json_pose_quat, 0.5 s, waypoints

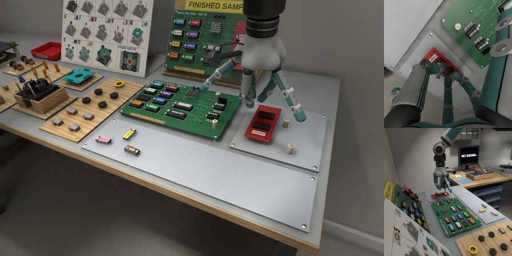R 681 22 81, 0 1 -100, 98 21 0, 20, tips 0 -18 146, 112 -36 129, 11 15 147, -10 15 147, -113 -37 129. Camera 269 -257 406, 48 60 -64, 74 -67 -7
{"arm": {"position": [0.681, 0.022, 0.081], "rotation": [0.003, -0.627, -0.779, -0.002], "gripper": 0.020, "thumb": [0.000, -0.018, 0.146], "index": [0.112, -0.036, 0.129], "middle": [0.011, 0.015, 0.147], "ring": [-0.010, 0.015, 0.147], "little": [-0.113, -0.037, 0.129]}}

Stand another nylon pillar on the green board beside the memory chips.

{"arm": {"position": [0.735, -0.050, 0.075], "rotation": [-0.001, -0.649, -0.761, -0.001], "index": [0.113, -0.036, 0.129], "middle": [0.011, 0.014, 0.146], "ring": [-0.010, 0.014, 0.147], "little": [-0.113, -0.036, 0.129]}}
